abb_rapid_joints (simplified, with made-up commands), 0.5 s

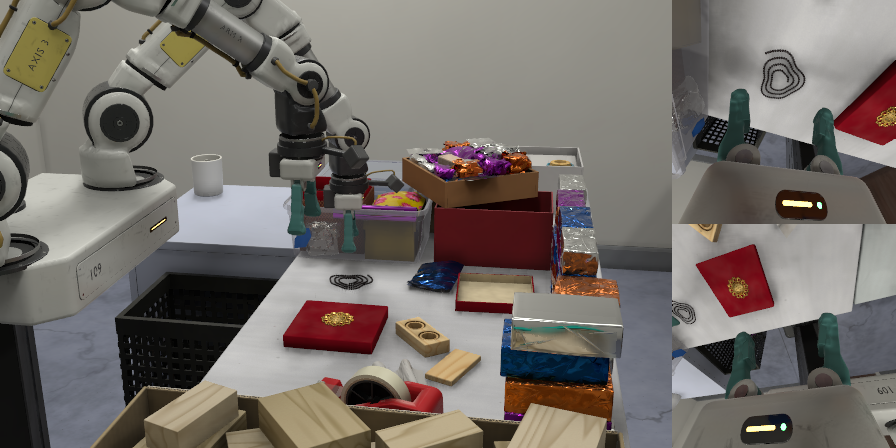R joints -29 23 7 103 -4 54 38, 397 62 230, 0 0 -100, 0 -100 0, 72. L joints 30 39 -1 110 1 31 -23, 393 381 88, 0 1 -100, 15 -99 -1, 72. Torso joints 635. Camera 710 -1063 605, -22 92 -31, 97 22 -2
T_ROB_R: MoveAbsJ [-29.3,23.4,7.4,102.6,-3.7,54.3,38.3], v10, fine, tool0;
T_ROB_R: g_MoveTo 72.0;
T_ROB_L: MoveAbsJ [30.2,38.8,-1.0,110.3,0.7,30.6,-23.2], v10, fine, tool0;
T_ROB_L: g_MoveTo 72.0;
Set_torso [635.0];

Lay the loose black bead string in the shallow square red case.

T_ROB_L: MoveAbsJ [31.0,46.8,-0.4,107.7,1.1,25.2,-23.9], v100, fine, tool0;
